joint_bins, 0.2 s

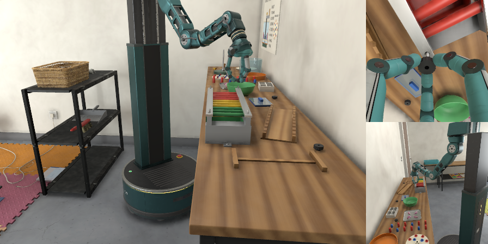R joints -6 35 81 -8 -77 -169, 624 44 141, 0 0 -100, -99 11 0, 21, tips 0 -19 152, 16 9 152, -17 10 152. Torso joints 712. Base. Camera 1455 -784 355, -79 52 -33, 55 83 -1

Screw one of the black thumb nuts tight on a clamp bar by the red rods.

128 127 126 128 131 128 11 128 128 128 128 128 128 128 128 128 128 128 128 128
